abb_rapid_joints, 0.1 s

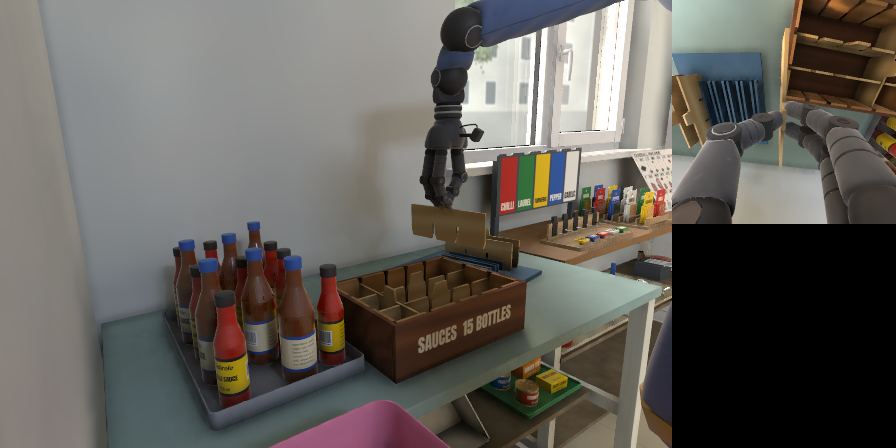R joints 126 24 -115 111 -68 26 74, 693 -44 243, 1 2 -100, -20 98 2, 0, tips 0 -11 176, 15 10 178, -15 10 178. Torso joints 573. Base. Camera -34 571 387, 89 -41 -21, -42 -90 -4
MoveAbsJ [125.6,23.8,-115.4,111.2,-68.0,26.1,74.2], vmax, fine, tool0;
g_MoveTo 0.0;
Set_thumb [0.0,-11.3,175.6];
Set_index [15.2,9.6,177.8];
Set_middle [-15.2,10.0,177.6];
Set_torso [573.3];
Set_base [0.0,0.0,0.0];

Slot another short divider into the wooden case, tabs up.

MoveAbsJ [125.1,21.2,-112.1,113.3,-67.4,26.2,81.7], vmax, fine, tool0;
Set_thumb [0.0,13.7,161.8];
Set_index [15.2,-11.1,167.9];
Set_middle [-15.2,-10.1,168.4];
